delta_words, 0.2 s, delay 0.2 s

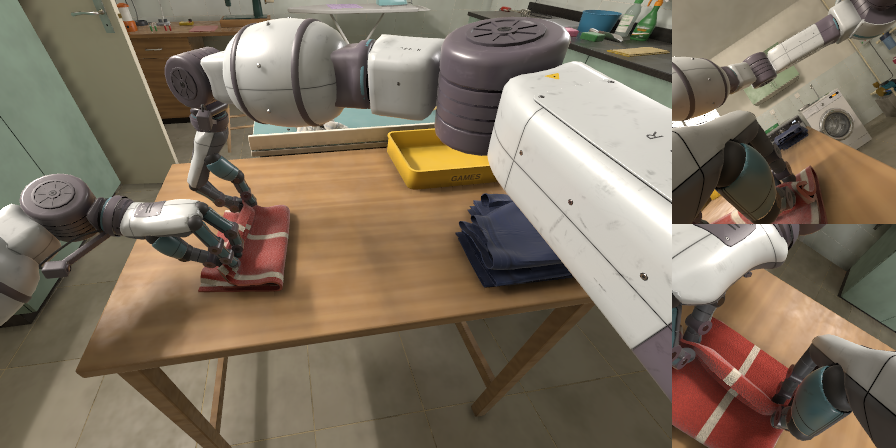R -202 407 523, 54 84 4, -84 54 -6, 2, tips 22 42 154, 31 65 155, 6 65 152. L -187 401 360, 60 80 5, -79 61 -6, 1, tips 20 -39 152, 30 -60 154, 6 -61 155. Base. Head -10 42. Camera 463, 0 67 74, 100 0 0

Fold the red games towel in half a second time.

R left 16 down 20 near 1 tipright 3 close 2t504541482i497474487m501493496 L left 16 down 18 near 2 tipright 2 close 1t506465486i498524489m501512493 B500500500 E500500
